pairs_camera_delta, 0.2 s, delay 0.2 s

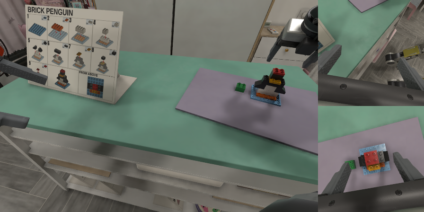R 395 -141 455, 23 35 91, 89 30 -34, 83. L -241 -17 278, 75 30 59, 25 70 -67, 110. Base. Camera 354, 0 -75 -67

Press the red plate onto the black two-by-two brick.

R: position x=-24 y=+9 z=-63 rotation rx=-0.1 ry=+0.1 rz=+0.0 grip=+27 | L: position x=+0 y=+0 z=+0 | base forward=+0 left=+0 turn_left=+0.0
